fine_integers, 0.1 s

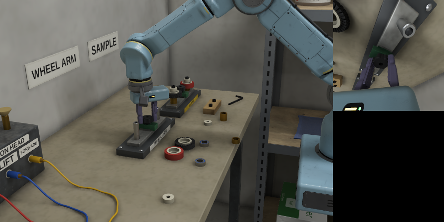R 618 170 915, 0 0 -100, 76 65 0, 31. Camera 191 1119 1337, 33 -87 -36, -94 -34 -3
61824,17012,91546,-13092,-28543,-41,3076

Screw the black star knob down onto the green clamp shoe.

62106,16322,91547,-19338,-24752,-46,0
